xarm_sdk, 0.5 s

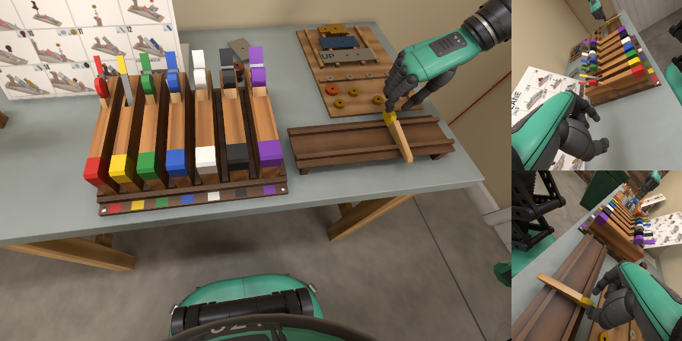R 456 -350 869, 1 -1 -100, -1 100 -1, 9, tips 15 29 124, 16 63 125, 6 44 74, -10 41 66, -21 39 60. L 469 397 970, 1 0 -100, -33 94 0, 18, tips 15 -24 125, 15 -70 126, 7 -43 74, -10 -40 66, -21 -39 60. Base. Camera 167 -11 1196, 48 -9 -87, -14 -99 3
right.set_servo_cartesian([455.6, -350.0, 869.5, -179.7, 0.4, -179.5])
right.set_gripper_position(84)
right.move_thumb(15.1, 29.0, 124.3)
right.move_index(15.6, 63.4, 125.1)
right.move_middle(6.2, 43.6, 74.4)
right.move_ring(-9.9, 40.5, 66.2)
right.move_little(-21.1, 39.1, 59.8)
left.set_servo_cartesian([469.0, 397.3, 970.3, -179.7, 0.3, -160.4])
left.set_gripper_position(160)
left.move_thumb(14.8, -23.7, 124.7)
left.move_index(15.4, -70.3, 126.1)
left.move_middle(6.6, -43.2, 73.5)
left.move_ring(-9.6, -40.5, 66.3)
left.move_little(-21.1, -38.9, 59.6)
base.move(0.0, 0.0, 0.0)

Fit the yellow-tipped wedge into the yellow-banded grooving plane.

right.set_servo_cartesian([455.8, -351.0, 843.2, -179.7, 0.4, -179.5])
right.set_gripper_position(77)
right.move_thumb(15.2, 30.5, 124.3)
right.move_index(15.4, 63.9, 125.2)
right.move_middle(6.2, 43.5, 74.6)
right.move_ring(-9.9, 40.5, 66.5)
right.move_little(-20.7, 39.1, 59.7)
left.set_servo_cartesian([469.1, 397.2, 970.3, -179.8, 0.3, -160.4])
left.set_gripper_position(163)
left.move_thumb(14.9, -23.4, 124.6)
left.move_index(15.4, -70.2, 126.1)
left.move_middle(6.6, -43.9, 73.4)
left.move_ring(-9.6, -40.6, 66.5)
left.move_little(-20.9, -38.8, 59.5)
